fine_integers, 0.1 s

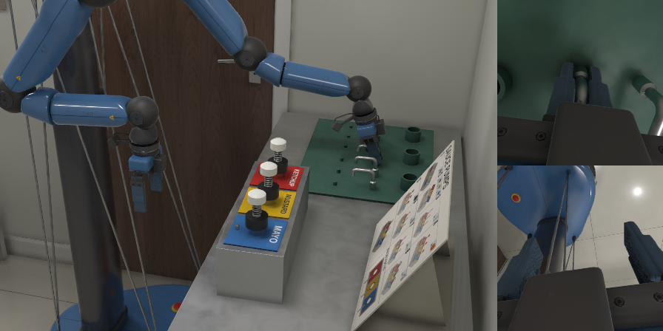R 162 -215 92, 0 0 -100, 0 -100 0, 94. L 686 255 30, 32 0 -95, -1 -100 0, 17. Base. Camera 736 -1519 925, -21 86 -47, 97 24 1
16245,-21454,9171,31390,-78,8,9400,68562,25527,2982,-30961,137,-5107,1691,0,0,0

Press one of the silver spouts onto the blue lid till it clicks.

16196,-21487,9191,31391,-79,11,9400,68501,25466,4450,-30974,146,-5093,0,-9,-8,-2
